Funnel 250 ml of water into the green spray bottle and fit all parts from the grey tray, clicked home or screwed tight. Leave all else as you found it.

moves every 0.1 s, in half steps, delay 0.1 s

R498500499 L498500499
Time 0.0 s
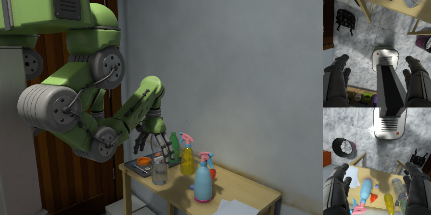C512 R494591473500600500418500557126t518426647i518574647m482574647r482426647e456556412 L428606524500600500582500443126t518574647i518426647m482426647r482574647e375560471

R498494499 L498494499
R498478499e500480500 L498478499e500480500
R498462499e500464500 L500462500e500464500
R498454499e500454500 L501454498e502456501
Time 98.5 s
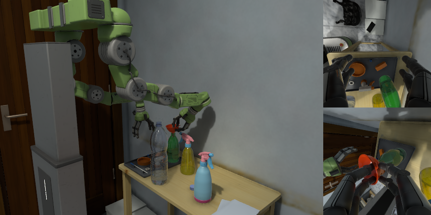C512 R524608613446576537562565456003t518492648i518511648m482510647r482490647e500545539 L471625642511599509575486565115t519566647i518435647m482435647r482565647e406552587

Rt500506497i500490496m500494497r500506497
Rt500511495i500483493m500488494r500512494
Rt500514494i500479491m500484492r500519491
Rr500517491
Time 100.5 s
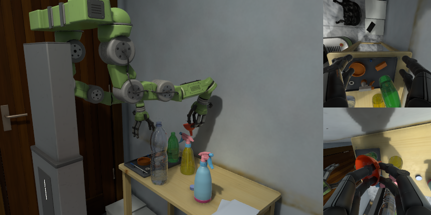C512 R549600595477594525552533421000t518494647i518509647m482508646r482492646e500539533 L471625642511599509575486565115t519566647i518435647m482435647r482565647e406552587

R568558435478530486500
R559566432478528486500
R541572427474524485500
R522572423469518482500
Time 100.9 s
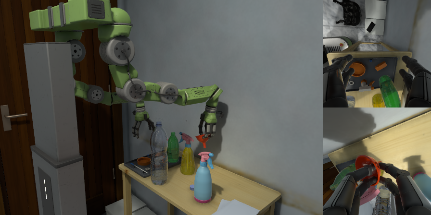C512 R563613581490599512536515408000t518494647i518509647m482508646r482492646e504541532 L471626642511599509575486565115t519566647i518435647m482435647r482565647e406552587

R504574420462512481500
R490574419458510481500
R485572423457508483500
R485568428459506484500
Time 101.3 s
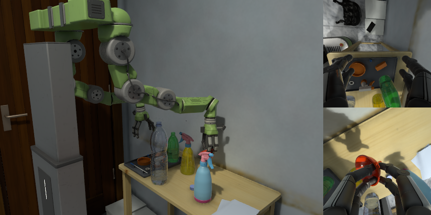C512 R565628563502599485527485405000t518494647i518509647m482508646r482492646e501548530 L471625642511599509575486565115t519566647i518435647m482435647r482565647e406552587

R486556442467504489500
R490538460477502492500
R494518478
R496506491495500497500
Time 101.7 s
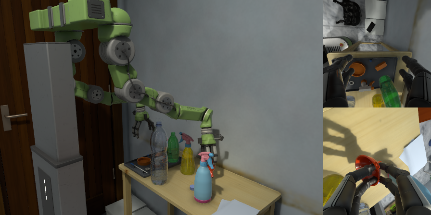C512 R563638552508593465523464409000t518494647i518509647m482508646r482492646e499552531 L471626642511599509575486565115t519566647i518435647m482435647r482565647e406552587

Re497512498
hold
hold
R495510502
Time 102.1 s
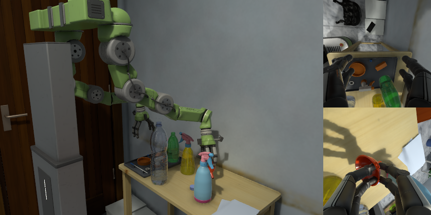C512 R563639551509593464522463410000t518494647i518509647m482508646r482492646e499553531 L471625642511599509575486565115t519566647i518435647m482435647r482565647e406552587

R495522502
R496526500
R497524501501500498500
R496524500
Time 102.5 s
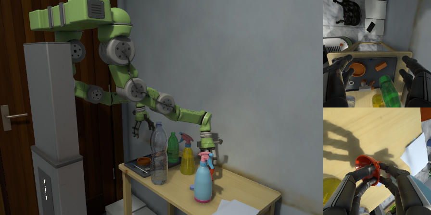C512 R563643552508593464522463410000t518494647i518509647m482508646r482492646e500553532 L471625642511599509575486565115t519566647i518435647m482435647r482565647e406552587

R498522499
R498518499
R498516499
hold
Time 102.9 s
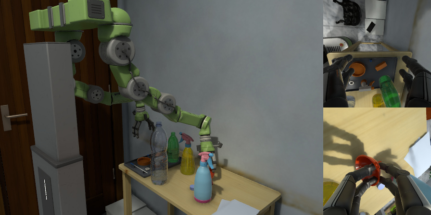C512 R563648552509593464522463410000t518494647i518509647m482508646r482492646e502554534 L471625642511599509575486565115t519566647i518435647m482435647r482565647e406552587

R497502498
hold
hold
Rt501509496i500486494m500488495r500511496
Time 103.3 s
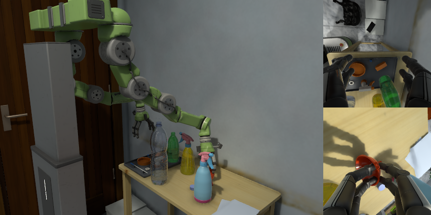C512 R562649552509593464522463410000t518494647i518509647m482508646r482492646e502554534 L471625642511599509575486565115t519566647i518435647m482435647r482565647e406552587

R498498499t500503498i500495498m500496498r500504498
Rt500499500i500501500m500501500r500499500
Rt500499500i500501500m500501500r500499500
Rt500499500i500502500m500501500r500498500
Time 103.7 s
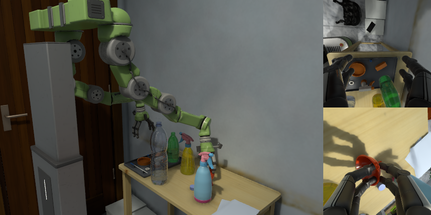C512 R563649552509593464522463410002t518492647i518511648m482510646r482491646e502554534 L471625642511599509575486565115t519566647i518435647m482435647r482565647e406552587

Rt500498500i500502500m500502500r500498500
Rt500493500i500505500m500506500r500494500
Rt500487499i500510499m500512500r500488500
R498498499t500485499i500513499m500515500r500485500
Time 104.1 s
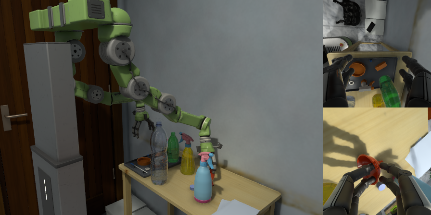C512 R563649552509593464522463410010t518487647i518514647m482513646r482487646e502554534 L471625642511599509575486565115t519566647i518435647m482435647r482565647e406552587

Ri500510499m500510500r500490500
Ri500505500
Rm500501500
hold
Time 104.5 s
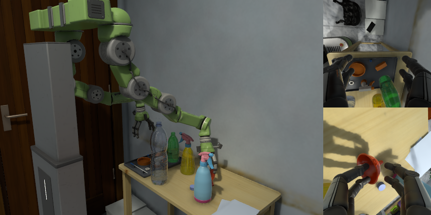C512 R563649552509593464522463410034t518475646i518525647m482525646r482475646e502554534 L471625642511599509575486565115t519566647i518435647m482435647r482565647e406552587

hold
hold
hold
R497494501
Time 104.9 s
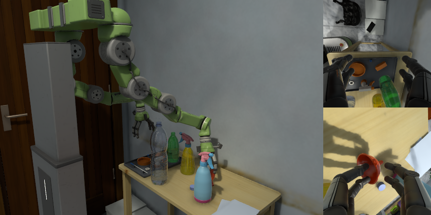C512 R563649552509593464522463410034t518474646i518525647m482525646r482475646e502554534 L471625642511599509575486565115t519566647i518435647m482435647r482565647e406552587

R496476507
R495456513
R497440517500496500500
R507430516498490499500
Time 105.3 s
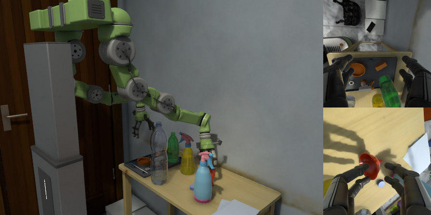C512 R562643554509593464523463410034t518474646i518525647m482525646r482475646e500553534 L471626642511599509575486565115t519566647i518435647m482435647r482565647e406552587

R536430502496472500500
R564434483496456500500
R585440472496446500500
R588444469494442499500
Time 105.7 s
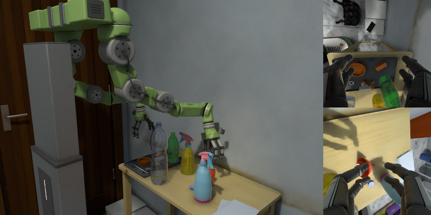C512 R572629554518592466543461418034t518474646i518525647m482525646r482475646e499551532 L471625642511599509575486565115t519566647i518435647m482435647r482565647e406552587

R578446470494440499500
R565446474493440501500
R541448484492438502500
R516450493491440504500
